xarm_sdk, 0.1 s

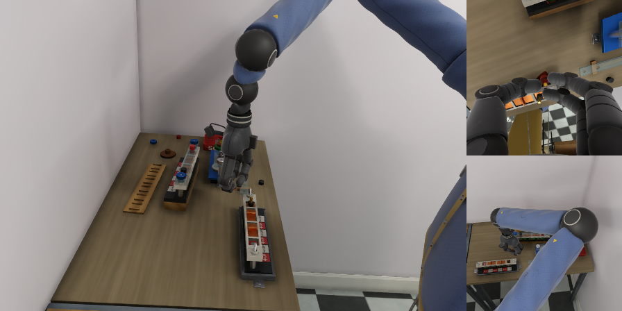R 640 -41 98, 0 -1 -100, 12 -99 1, 4, tips 0 -16 159, 15 15 161, -15 8 158. Base. Camera 265 726 611, 40 -80 -45, -87 -48 8
arm.set_servo_cartesian([640.3, -41.4, 98.0, 179.5, -0.2, 7.0])
arm.set_gripper_position(24)
arm.move_thumb(0.0, -15.7, 158.5)
arm.move_index(15.2, 14.7, 161.2)
arm.move_middle(-15.2, 7.7, 158.1)
base.move(0.0, 0.0, 0.0)

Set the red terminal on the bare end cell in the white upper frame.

arm.set_servo_cartesian([606.3, -9.0, 109.8, 180.0, 0.0, 25.5])
arm.set_gripper_position(0)
arm.move_thumb(0.0, -11.1, 155.9)
arm.move_index(15.2, 7.5, 157.8)
arm.move_middle(-15.2, 7.4, 157.9)
base.move(0.0, -0.1, 0.0)
